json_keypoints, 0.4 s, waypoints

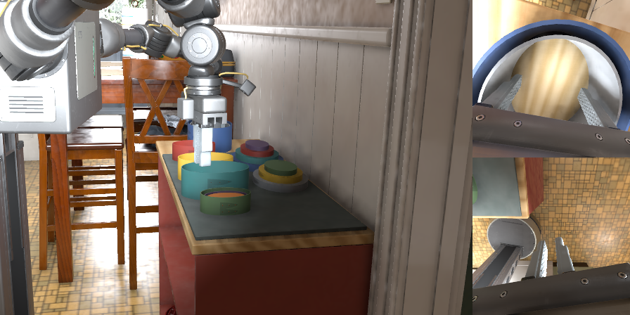R 410 -321 206, 0 0 -100, 40 -92 0, 15. L 421 734 36, 0 0 -100, 98 18 1, 94. Base. Camera 420 -1328 451, 5 97 -23, 100 -5 2
{"right": {"points": [409.8, -320.5, 326.4, 402.5, -304.3, 206.5, 416.6, -336.8, 206.4]}, "left": {"points": [420.4, 734.1, 155.7, 476.8, 744.6, 36.0, 365.2, 724.0, 35.4]}, "base": [0.0, 0.0, 0.000]}

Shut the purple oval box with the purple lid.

{"left": {"points": [425.0, 724.6, 242.4, 481.1, 735.1, 122.6, 369.5, 714.5, 122.3]}}
